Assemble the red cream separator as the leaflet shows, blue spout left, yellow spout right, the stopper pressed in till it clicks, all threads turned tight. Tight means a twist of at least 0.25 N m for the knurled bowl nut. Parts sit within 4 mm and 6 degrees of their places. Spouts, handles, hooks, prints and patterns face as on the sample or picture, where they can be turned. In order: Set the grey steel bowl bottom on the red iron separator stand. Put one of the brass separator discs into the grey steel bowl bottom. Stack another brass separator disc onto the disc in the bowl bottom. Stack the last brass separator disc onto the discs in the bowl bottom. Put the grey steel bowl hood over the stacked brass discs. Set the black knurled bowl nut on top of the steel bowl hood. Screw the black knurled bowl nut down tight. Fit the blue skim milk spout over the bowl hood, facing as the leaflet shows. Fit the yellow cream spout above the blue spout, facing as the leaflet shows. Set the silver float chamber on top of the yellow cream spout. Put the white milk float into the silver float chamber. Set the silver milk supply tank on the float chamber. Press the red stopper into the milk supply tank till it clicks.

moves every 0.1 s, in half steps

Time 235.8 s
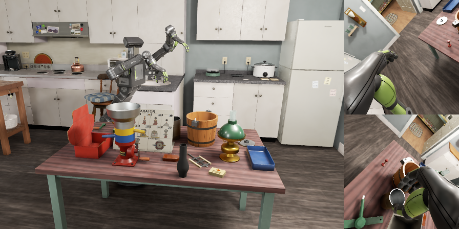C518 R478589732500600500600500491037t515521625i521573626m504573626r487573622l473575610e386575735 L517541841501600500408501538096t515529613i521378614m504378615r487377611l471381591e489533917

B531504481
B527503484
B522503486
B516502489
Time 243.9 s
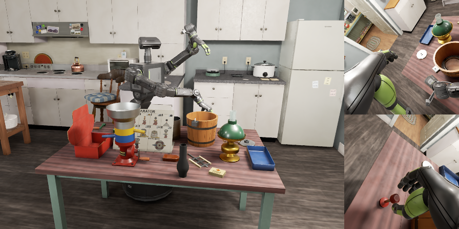C518 R570664740500600500596500473037t515521625i521573626m504573626r487573622l473575610e478603713 L549541750501600500421501561096t515529613i521378614m504378615r487377611l471381591e545533829

R499524498501502498500e500514506
R498526499t500507500i500494500m500494500r500495500l500497500
R498520499
R498510501t500507500i500494500m500494500r500495500l500497500
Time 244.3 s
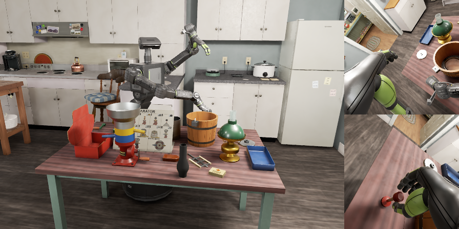C518 R571670739501600500596499472028t515526625i521568626m504569626r487570622l473573610e478606715 L549541750501600500421501561096t515529613i521378614m504378615r487377611l471381591e544533829

Rt500506500i500494500m500494500r500495500l500496500
Rt500505500i500494500m500494500r500495500
Rt500505500i500493500m500494500r500495500l500495500
Rt500502499i500498499m500498499r500494500l500494500
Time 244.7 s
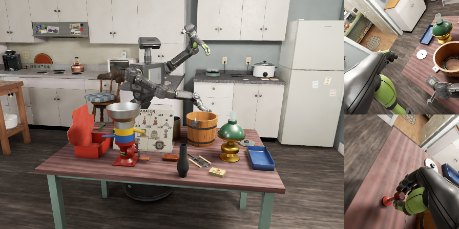C518 R571671740501600500596499472018t515530625i521563626m504563626r487564622l473569610e478606715 L549541750501600500421501561096t515529613i521378614m504378615r487377611l471381591e544533829

Rt501508497i499496498m500498498r500493500l500490500
Rt501515495i499494497m500497498
Rt502518494i499491497m500496498
Rt501516495m500495498
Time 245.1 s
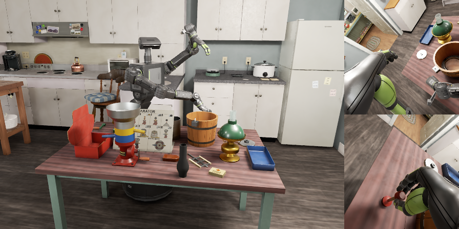C518 R571671740501600500596499472016t515532624i521563625m504563625r487557622l472559610e478606715 L549541750501600500421501561096t515529613i521378614m504378615r487377611l471381591e544533829

hold
Ri500490497m500494498
hold
hold
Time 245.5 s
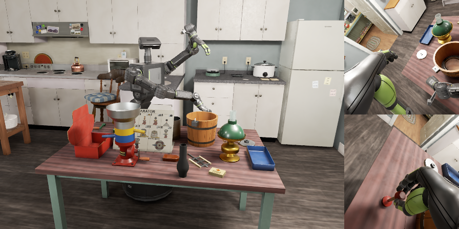C518 R570671740501600500596499472016t515532624i522562625m504563625r487557622l473559610e478606715 L549541750501600500421501561096t515529613i521378614m504378615r487377611l471381591e544533829

hold
hold
R497496497
hold
hold
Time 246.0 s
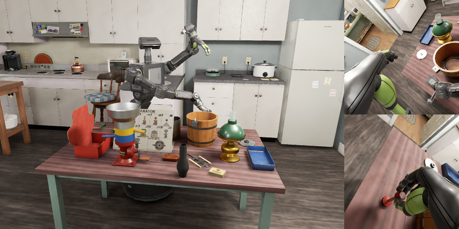C518 R570671739501600500596499472016t515532624i522562625m504563625r487557622l473559610e478606714 L549541750501600500421501561096t515529613i521378614m504378615r487377611l471381591e544533829

hold
R496484501
R496466501
R498446499
